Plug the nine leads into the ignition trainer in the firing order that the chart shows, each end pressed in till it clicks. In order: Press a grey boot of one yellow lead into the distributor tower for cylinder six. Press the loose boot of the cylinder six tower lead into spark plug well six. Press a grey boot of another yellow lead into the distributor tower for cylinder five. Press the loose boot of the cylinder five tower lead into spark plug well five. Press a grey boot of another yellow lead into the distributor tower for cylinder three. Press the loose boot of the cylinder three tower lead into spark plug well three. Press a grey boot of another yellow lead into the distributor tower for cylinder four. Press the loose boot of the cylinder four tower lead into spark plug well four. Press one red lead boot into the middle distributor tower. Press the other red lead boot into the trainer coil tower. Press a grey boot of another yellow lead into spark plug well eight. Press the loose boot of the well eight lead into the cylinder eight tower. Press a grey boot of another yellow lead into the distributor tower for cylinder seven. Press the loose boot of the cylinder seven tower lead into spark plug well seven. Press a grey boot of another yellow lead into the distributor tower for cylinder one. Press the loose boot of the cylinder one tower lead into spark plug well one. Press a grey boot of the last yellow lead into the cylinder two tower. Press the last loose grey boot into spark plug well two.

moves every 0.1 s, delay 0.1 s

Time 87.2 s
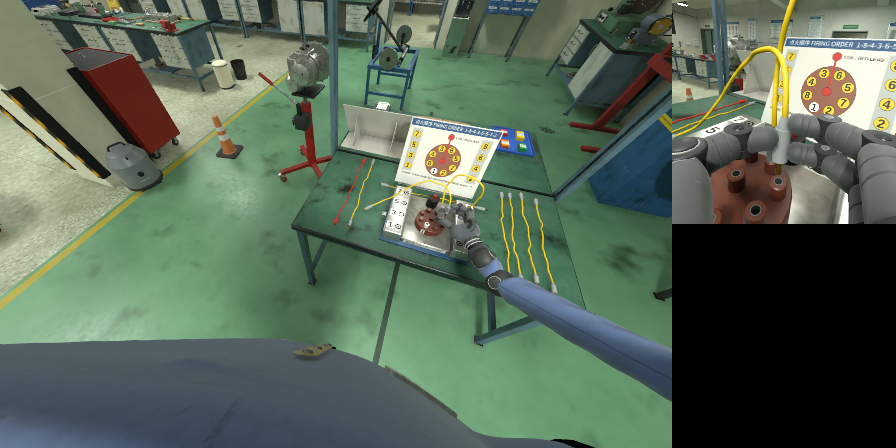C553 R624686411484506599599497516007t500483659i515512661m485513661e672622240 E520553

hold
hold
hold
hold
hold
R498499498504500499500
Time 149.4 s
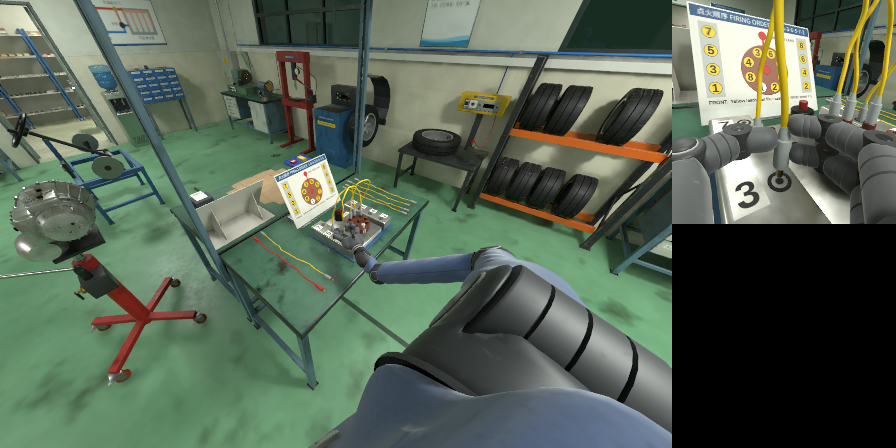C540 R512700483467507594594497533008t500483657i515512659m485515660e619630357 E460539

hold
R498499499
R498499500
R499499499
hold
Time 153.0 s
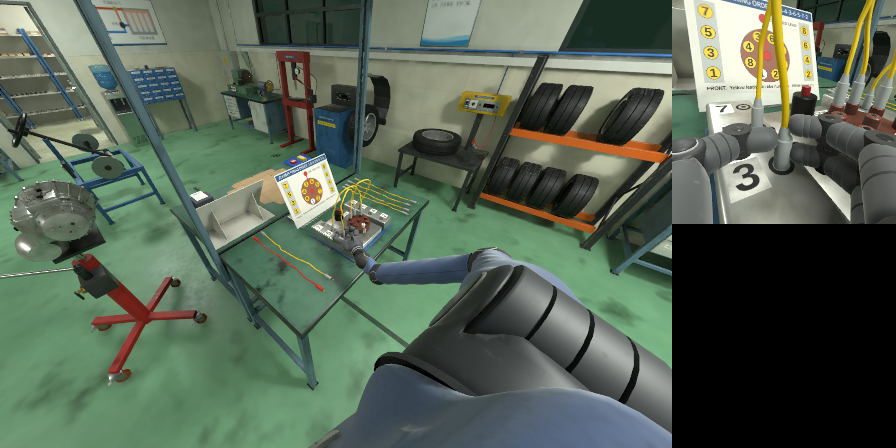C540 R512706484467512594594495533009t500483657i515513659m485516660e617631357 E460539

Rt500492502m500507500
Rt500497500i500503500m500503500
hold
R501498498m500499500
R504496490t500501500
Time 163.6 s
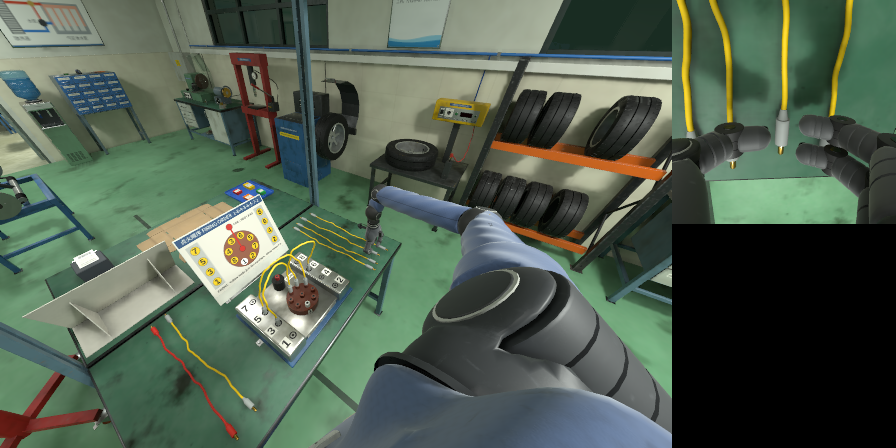C540 R552723466510599508558488581025t500476659i515523660m485523660e609609378 E460539

hold
R500503497500501500500
R500509496
R501513497
R501514499
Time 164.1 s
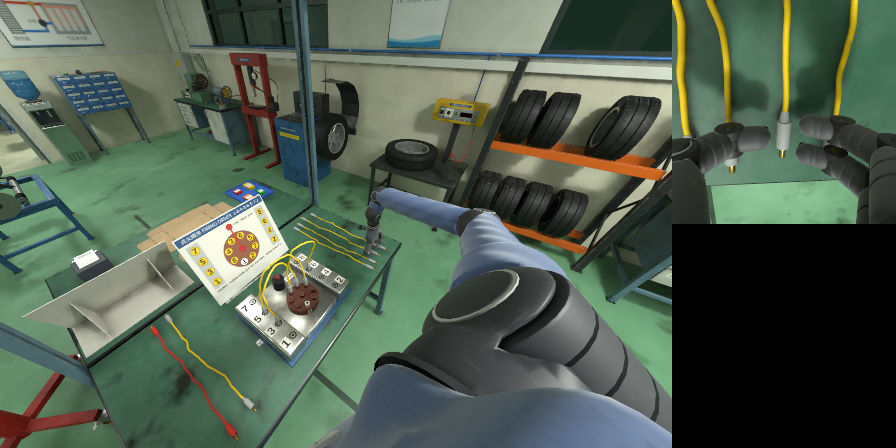C540 R553726466510599507559488580025t500476659i515523660m485523660e609610377 E460539

R501511500
R500507499
R501503499501501500500
hold
hold
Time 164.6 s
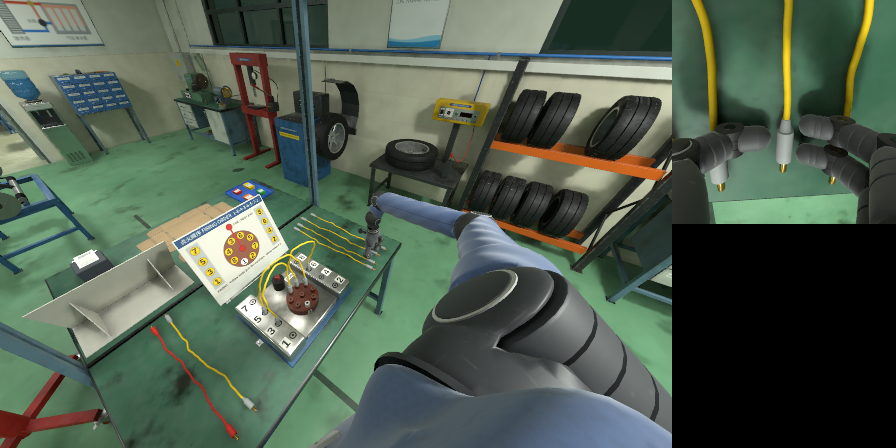C540 R553732466510599508559488579025t500476659i515523660m485523660e608612377 E460539

hold
hold
Rt500504500i500495500m500495500
hold
Rt500504500i500495500m500495500
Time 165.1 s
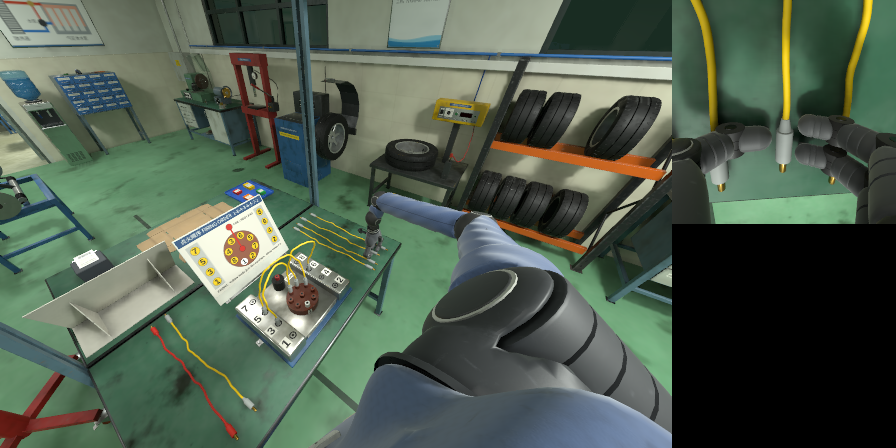C540 R553732466510599508559488580021t500478659i515521660m485521660e608612377 E460539

Rt500503500i500495500m500495500
Rt500503500i500495500m500495500
Rt500503500i500495500m500495500
Rt500499500i500495500m500501500
Ri500495500
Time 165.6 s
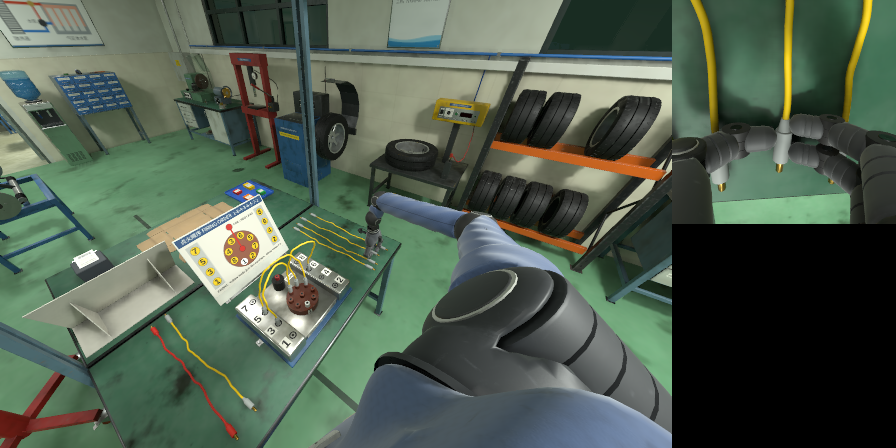C540 R553732466510599508559488580011t500481659i515513660m485515661e608612377 E460539

Rt500504498i500498499m500496498
Rt500512493i500494495m500489495
Rt500518489i500489492m500485492
Rt500519489i500486492m500484492
R500495498
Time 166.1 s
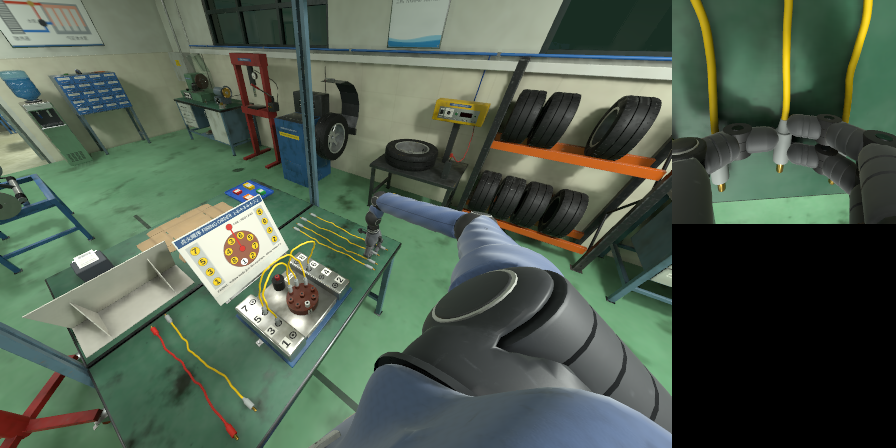C540 R553732466510599508559488580007t500483658i515512659m485514659e608612377 E460539

R500485498
R500473498500498501500i500485492m500483491
R501459497501493504500t500518489
R503452493502488508500
R508451483502485510500
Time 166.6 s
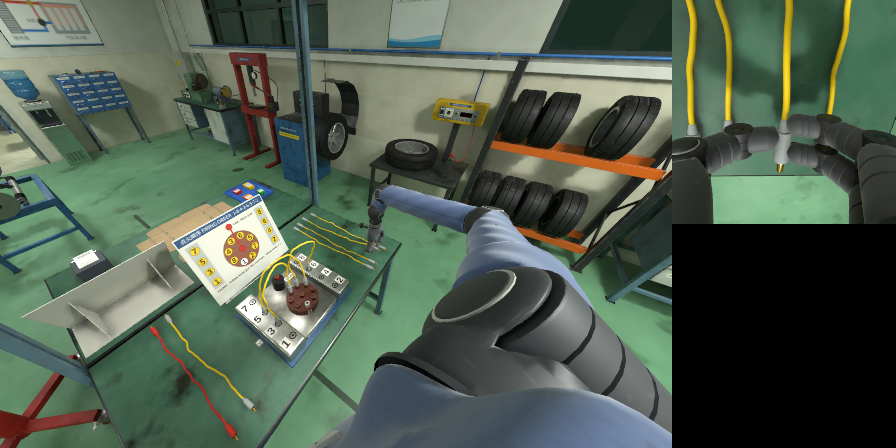C540 R554716465504599511552489585007t500484658i515512660m485514660e618602374 E460539

R511456473501485511500
R512462469501487510500
R511467468500489510500
R507471466499490510500
R501474463499490510500
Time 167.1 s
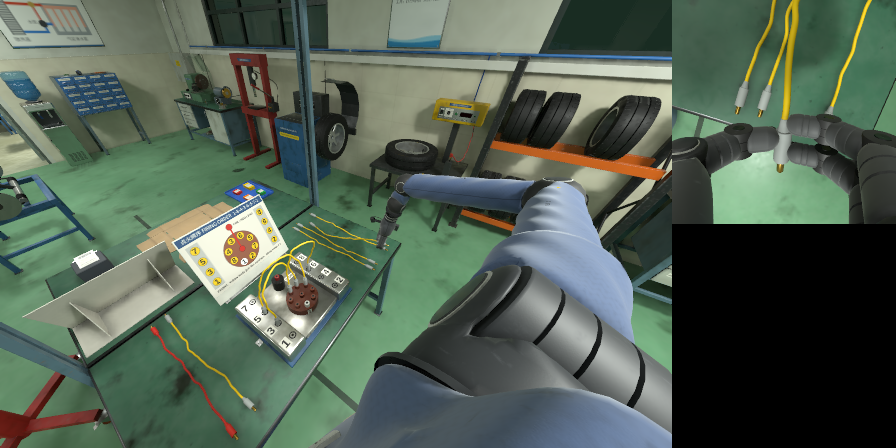C540 R558697450485598512533494594007t500484658i515512660m485514660e640571366 E460539

R495477460499491511500
R487481454498492512500e510439491
R481485451498493513500e506453491
R475490452499495514500e504466492
R471495453499497515500
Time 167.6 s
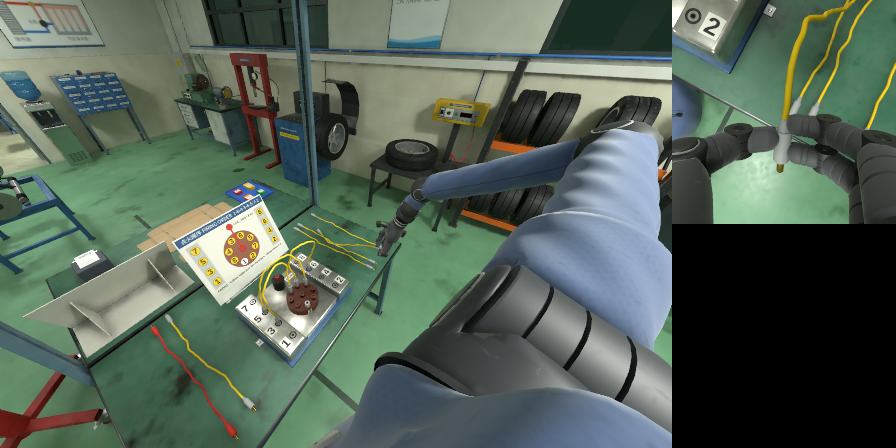C540 R549688427464593508520499598007t500484658i515512660m485514660e645541361 E460539

R468498455499498515500
R466500457500499514500
R464500459501501515500
R461499460501503516500
R460498462502504516500
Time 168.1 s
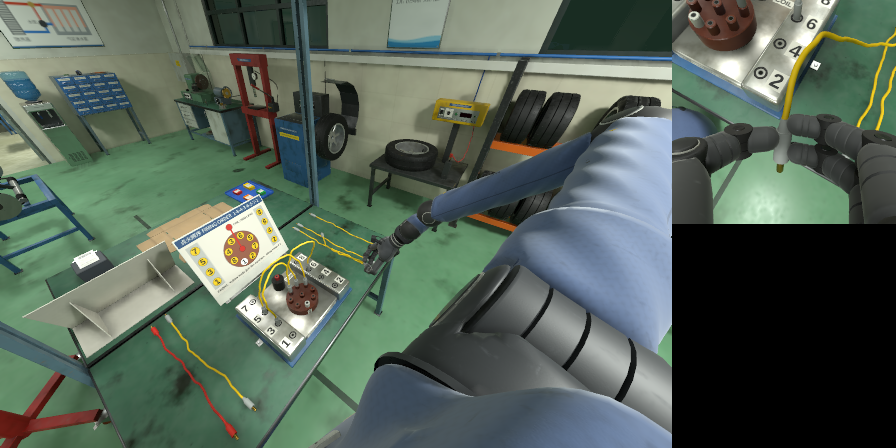C540 R529688405442581509520503598007t500484658i515512660m485514660e646538359 E460539

R458498462502505516500
R458498465503506516500
R456497468504507516500
R454497470505508516500
R453497471506509516500
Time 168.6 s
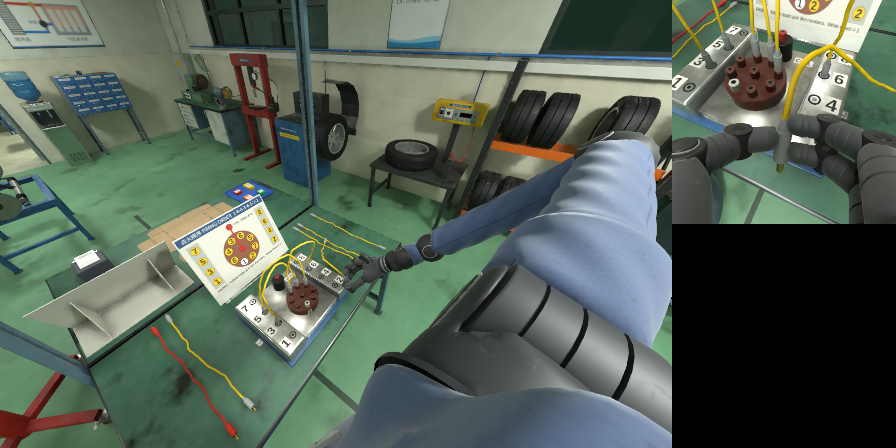C540 R508687389425564519529504596007t500484658i515512660m485514660e646549361 E460539

R452496473507509516500
R452495475507509515500
R454496477508509514500
R456497480508509513500e485577492
R459498483508509513500
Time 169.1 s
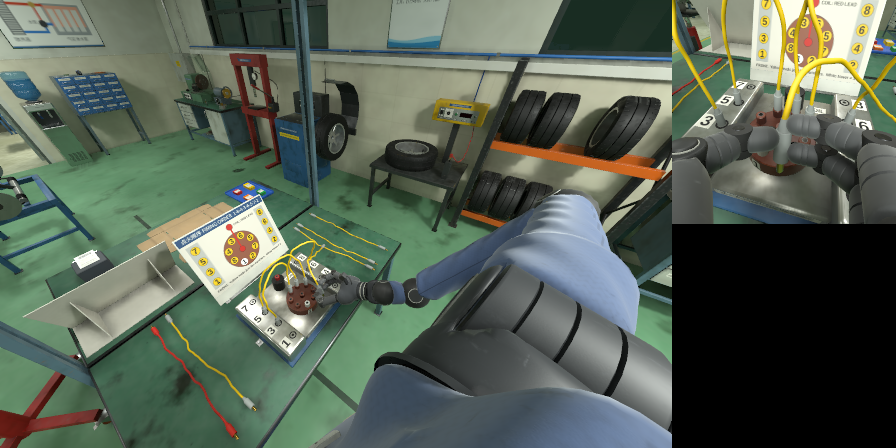C540 R480684376416537540544502590007t500484658i515512660m485514660e641591360 E460539

R462499486509508512500
R464501488509508511500
R466506497510508512500
R468511507511509513500
R473513511509507510500e470553482
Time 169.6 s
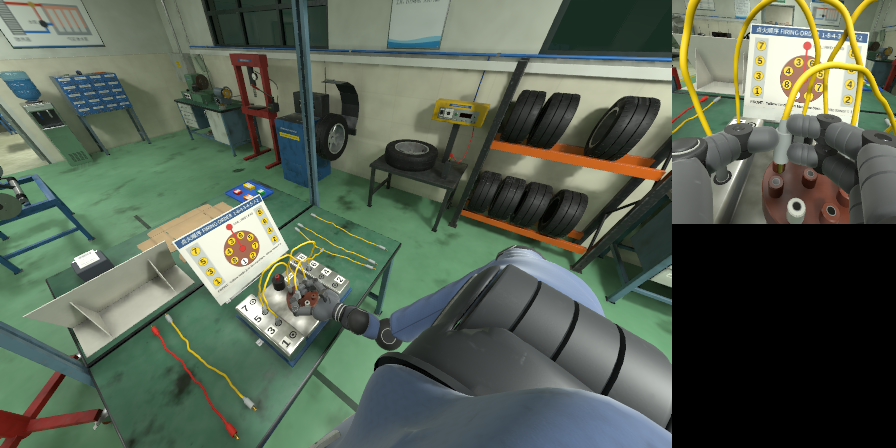C540 R462685374417514554554498584007t500484658i515512660m485514660e631623352 E460539

R478513511
R486508508
R495503503
hold
R500499498
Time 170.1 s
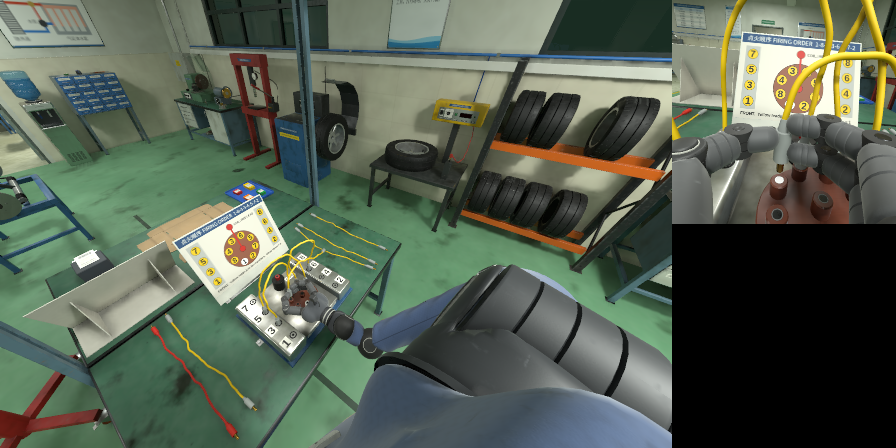C540 R455690378419505558558497581007t500484658i515512660m485514660e621639347 E460539

hold
hold
hold
hold
hold
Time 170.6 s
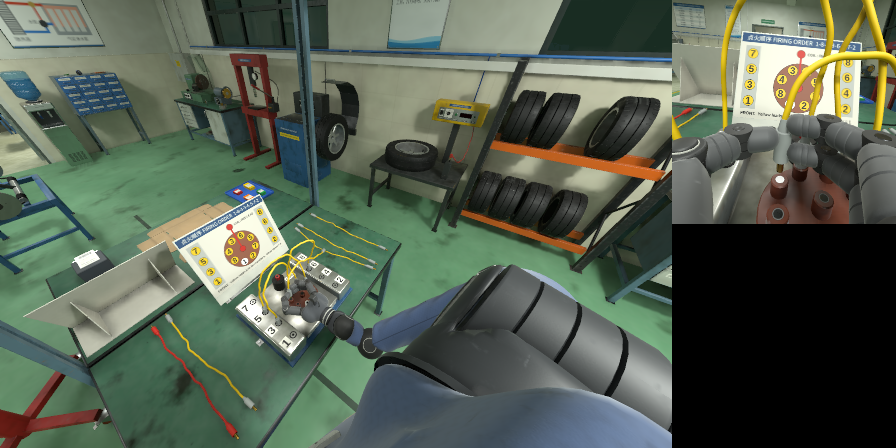C540 R455690378419505559558497581007t500484658i515512660m485514660e621639347 E460539

R499503500501500500500
R498507501502500500500
R498507500
R499505499
R500505498
